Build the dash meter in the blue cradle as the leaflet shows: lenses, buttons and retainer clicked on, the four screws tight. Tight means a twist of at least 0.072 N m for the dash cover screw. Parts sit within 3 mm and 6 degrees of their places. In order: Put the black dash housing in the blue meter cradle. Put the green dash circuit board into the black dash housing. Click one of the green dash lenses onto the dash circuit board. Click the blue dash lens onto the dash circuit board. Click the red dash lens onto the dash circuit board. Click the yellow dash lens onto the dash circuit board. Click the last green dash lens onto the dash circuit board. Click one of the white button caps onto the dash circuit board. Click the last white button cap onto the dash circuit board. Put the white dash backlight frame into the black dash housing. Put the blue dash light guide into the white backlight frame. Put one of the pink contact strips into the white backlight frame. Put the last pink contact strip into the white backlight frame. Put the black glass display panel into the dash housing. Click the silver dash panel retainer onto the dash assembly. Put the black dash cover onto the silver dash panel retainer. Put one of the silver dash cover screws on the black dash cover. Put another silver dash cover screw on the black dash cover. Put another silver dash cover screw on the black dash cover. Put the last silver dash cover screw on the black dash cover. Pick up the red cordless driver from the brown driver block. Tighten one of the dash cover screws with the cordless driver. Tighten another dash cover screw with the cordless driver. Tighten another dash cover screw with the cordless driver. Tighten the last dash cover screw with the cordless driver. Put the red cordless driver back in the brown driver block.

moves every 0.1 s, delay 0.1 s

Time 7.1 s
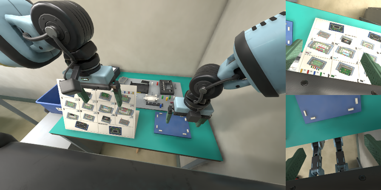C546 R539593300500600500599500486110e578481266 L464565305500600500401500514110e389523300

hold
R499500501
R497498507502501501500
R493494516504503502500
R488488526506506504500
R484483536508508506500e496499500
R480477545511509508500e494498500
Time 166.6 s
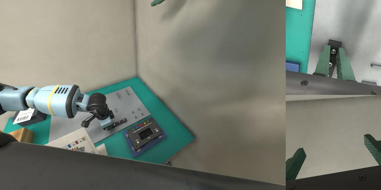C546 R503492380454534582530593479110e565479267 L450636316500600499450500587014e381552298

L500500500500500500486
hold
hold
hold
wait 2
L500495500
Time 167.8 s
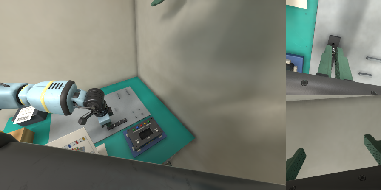C546 R503492380454534582530593479110e565479267 L450626316500600500450500587008e379547296

L506479502
L512481505
L523486509
L534492511
L543497504
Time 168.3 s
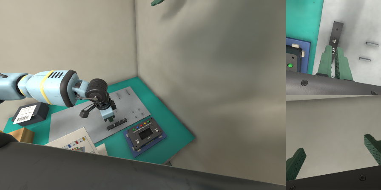C546 R503492380454534582530593479110e565479267 L459618319499600499450500587008e387543303

L545500493
L539500479e533499518
L529501470e526499512
L519506474e518503508
L512512482e512507506
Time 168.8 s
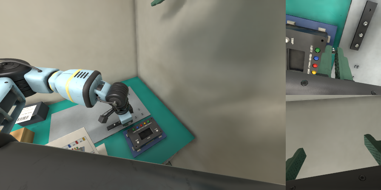C546 R503492380454534582530593479110e565479267 L477619310499600500450500587008e403544312

L506513491
L502511497
L500507499
hold
hold
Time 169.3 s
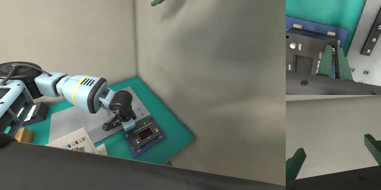C546 R503492380454534582530593479110e565479267 L479623307500600500450500587008e405547313

hold
L501502501
L501505501499500499500
L501506500
L500506500
L500506500
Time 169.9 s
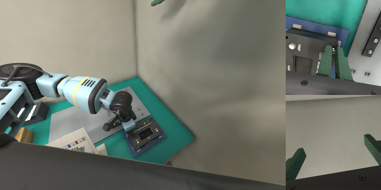C546 R503492380454534582530593479110e565479267 L479625307500600499450501587008e405548313

L500505501
L501504501
L501503500
L501502501
hold
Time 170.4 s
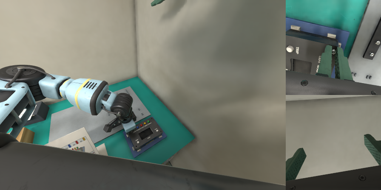C546 R503492380454534582530593479110e565479267 L479627307500600498450501587008e406550313

hold
L501501501500500500510
L501501501500500500507
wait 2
L500497499
L500492499
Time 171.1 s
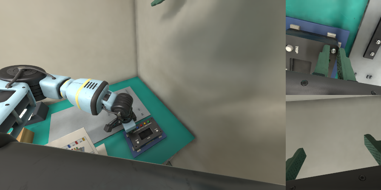C546 R503492380454534582530593479110e565479267 L479627307500600498450501587015e406549313

L498486501
L494481504500499500500
L484483509500497500500
L471491515500494500500
L462498520500492500500
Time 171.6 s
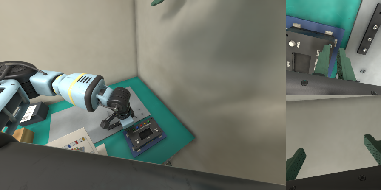C546 R503492380454534582530593479110e565479267 L474620310500600499447501585015e398545309

L459501522501491500500e466496480
L464505519501492501500
L474511514500494501500
L485515508
L493514503
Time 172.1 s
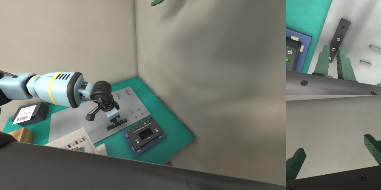C546 R503491380454534582530593479110e565479267 L457623319500600499436501577015e385546301

L497510501
hold
L501501500
hold
hold
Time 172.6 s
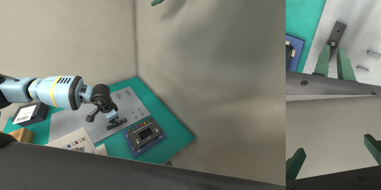C546 R503491380454534582530593479110e565479267 L456626320500600499436501577015e385547301

L501506500
L501513500501499500500
L500517500
L500518500500500500500
L500515501
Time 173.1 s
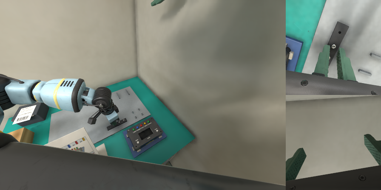C546 R503492380454534582530593479110e565479267 L456632320500600500436500577015e386551302

L500510500
L500504500
hold
hold
L500501500500500500485
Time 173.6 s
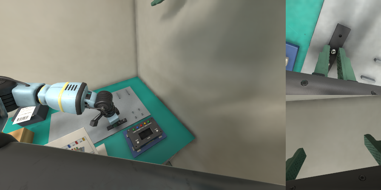C546 R503491380454534582530593479110e565479267 L456636320500600500436500577015e387552302

hold
L500500500
hold
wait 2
L500494500
L500487500
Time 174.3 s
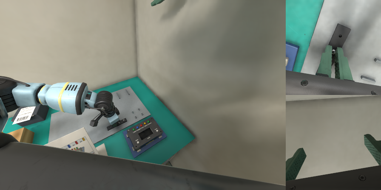C546 R503492380454534582530593479110e565479267 L456635320500600500436500577008e387552302

L500481500
L500477500
L501475499e497485498
L504476499
L510479498500502500500
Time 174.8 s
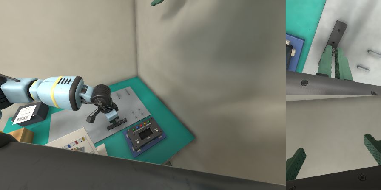C546 R503492380454534582530593479110e565479267 L456624320500600500436500577008e385546301

L519483496499504500500
L533489494500508500500
L545495492500510500500
L552499489500511500500e547499525
L554499489500512500500e551498522
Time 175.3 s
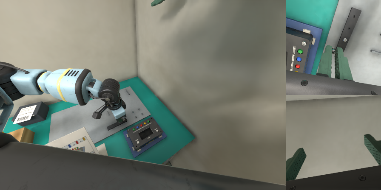C546 R503492380454534582530593479110e565479267 L473618317499600499446500584008e402544311

L554500489500513500500e553501518
L555500489500513499500e553502514
L554501488500512499500
L554500488500512499500
L552500489500512500500
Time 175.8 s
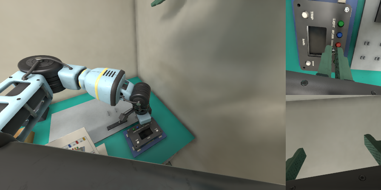C546 R503492380454534582530593478110e565479267 L502618310499600499467500595008e431545318

L549500490500511500500
L537505493500508499500
L524510495500506499500
L512513498
L504512500
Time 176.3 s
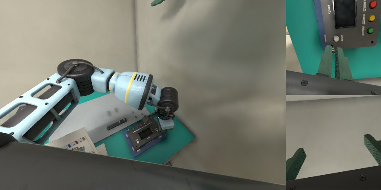C546 R503492380454534582530593479110e565479267 L522621306500600499483501599008e449549317

L501508500
hold
hold
hold
L499502500
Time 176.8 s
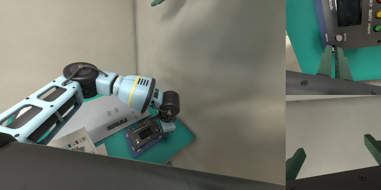C546 R503492380454534582530593479110e565479267 L523623306500600499483501599008e449550317

L499505500
L500506500
L500506501
L500506501
L499505500
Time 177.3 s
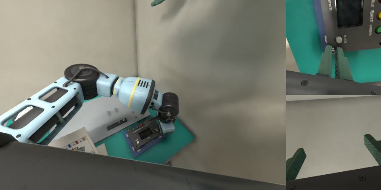C546 R503492380454534582530593479110e565479267 L523626307500600499483501599008e449552317

L499504500
L500503500
L500502500
hold
hold
L500501500500500500510
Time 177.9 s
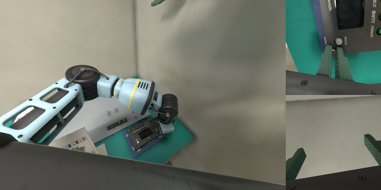C546 R503492380454534582530593479110e565479267 L523628307500600499483501599008e449552317

L500501500500500500507
hold
hold
L500497500
L499491500
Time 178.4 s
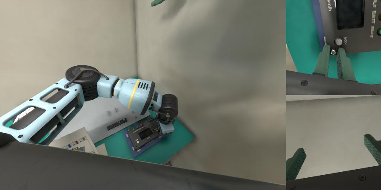C546 R503492380454534582530593479110e565479267 L523627307500600499483501599015e449552317

L496486501
L490483503500499500500
L479484506500497500500
L466490510500494500500
L456497513500492500500e457492502
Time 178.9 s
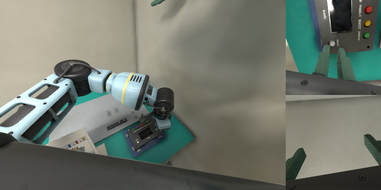C546 R503492380454534582530593479110e565479267 L514620309500600500478500598015e439548318

L451499514500492500500e453493499
L450500514500492500500e451495495
L449500515500492501500
L449500514499492501500
L449501514499492500500
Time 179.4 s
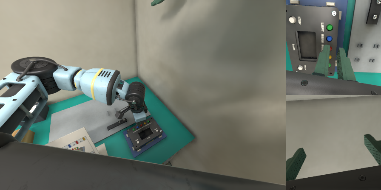C546 R503492380454534582530593479110e565479267 L487620317500600499464501593015e412545315

L450501514500491500500
L452501513500492501500
L460504511500494501500
L472511508500495501500e480502489
L484516505e490504494
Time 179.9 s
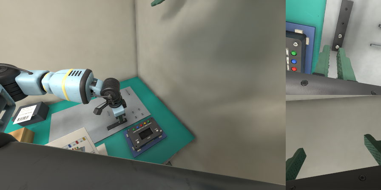C546 R503492380454534582530593479110e565479267 L464622323500600499452501587015e392546306

L494515503e498505499
L498510501
hold
L500500500
hold
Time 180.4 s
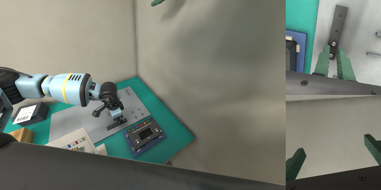C546 R503492380454534582530593479110e565479267 L462627324499600499451500587015e392547306

hold
L501506501
L501513501500499499500
L500518500
L500519500
L500515500
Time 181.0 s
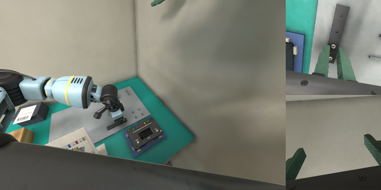C546 R503492380454534582530593479110e565479267 L462632324500600499450501587015e393551306

L500510500
hold
hold
L500500500501500500485
hold
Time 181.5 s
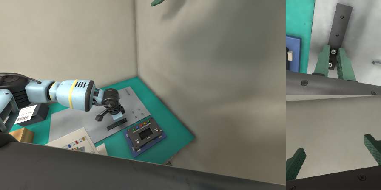C546 R503492380454534582530593479110e565479267 L463636324500600499450501587015e393552306

hold
hold
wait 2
L500495500
L500488500
L500482500
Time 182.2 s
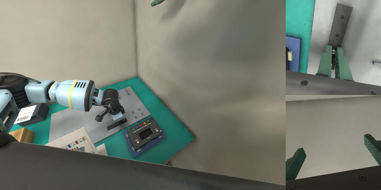C546 R503492380454534582530593479110e565479267 L463634324500600500450500587008e393551306

L500478500
L501477499
L502477500
L507478500
L514480501
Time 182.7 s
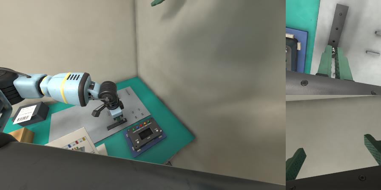C546 R503492380454534582530593479110e565479267 L463623324500600500450500587008e392546306

L526487501e523491513
L538493502e535494518
L547497503e544499519
L552499502e548502518
L553501502e550503515
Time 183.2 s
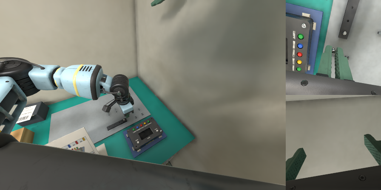C546 R503492380454534582530593479110e565479267 L482617325500600500450500587008e411543314

L552501502e549504512
L549499503e547503508
L544502501500501500500e542505504
L533506501e532506502
L521510501
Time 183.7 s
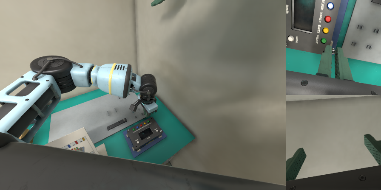C546 R503492380454534582530593479110e565479267 L508618326499600500451500587008e435546318

L509514501
L503511501
L500507500
L500502500
hold
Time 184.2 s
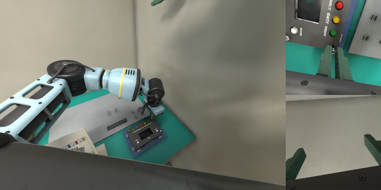C546 R503491380454534582530593479110e565479267 L512623326500600500451500587008e438549318

hold
L500503500
L500506500499500499500
L501507500
L500506500
L500505500
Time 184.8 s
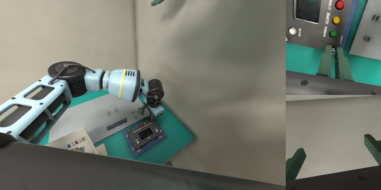C546 R503492380454534582530593479110e565479267 L512625326500600499451501587008e438550318

L500505500
L501504500
L501504500
L501502501
hold
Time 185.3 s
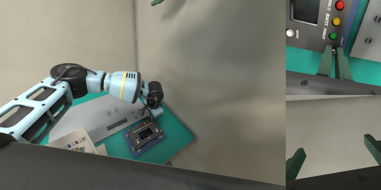C546 R503491380454534582530593479110e565479267 L512627326500600499451501587008e438551318

hold
L501501501
L500501500500500500510
L500501500500500500507
hold
hold
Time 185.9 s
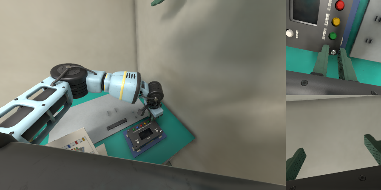C546 R503492380454534582530593479110e565479267 L512628326500600499451501587015e438551318

L500498500
L500494500
L498488500
L491483500500498500500
L482482501500496500500
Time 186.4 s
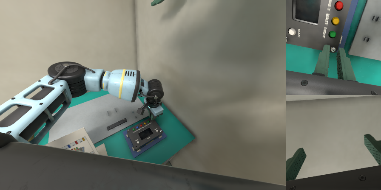C546 R503491380454534582530593479110e565479267 L510623326500600499450501587015e436549318

L468488502500493500500
L456494502500489500500
L448499502500487500500
L446500502500487501500e451494489
L447501501500488501500e453494486
